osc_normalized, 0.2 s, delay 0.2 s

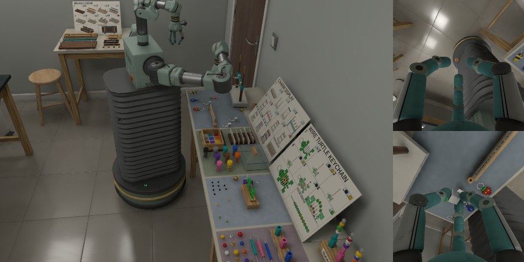R 407 -226 952, 1 0 -100, -98 18 -1, 12, tips 0 -24 148, 8 5 148, -7 5 147. L 328 317 1036, 0 0 -100, 76 -65 0, 32, tips 0 24 146, 21 -12 147, -21 -12 147. Base. Camera -359 -1689 1867, 32 73 -61, 93 -38 3

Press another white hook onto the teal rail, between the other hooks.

[0.193, 0.100, 0.130, 0.002, 0.002, -0.049, 1.00, 0.000, 0.000, 0.000, 0.000, 0.000, 0.000, 0.000, 0.000, 0.000, 0.000, 0.002, -0.001, 0.000, 0.000, 0.000, 0.54, 0.000, 0.000, 0.000, 0.000, 0.000, 0.000, 0.000, 0.000, 0.000, 0.000, 0.000, 0.000]
